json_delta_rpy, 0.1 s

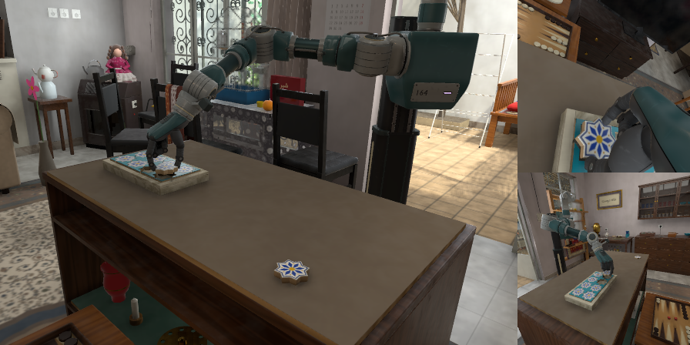R 253 -746 895, 0 0 -100, 40 -92 0, 30, tips 15 16 124, 15 76 125, 7 45 62, -10 42 56, -22 42 51. Base. Camera 1244 -551 1229, -94 5 -33, 4 100 3

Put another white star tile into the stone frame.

{"arm": {"position": {"x": -0.7, "y": -0.7, "z": -0.5}, "grip": 0.15}}
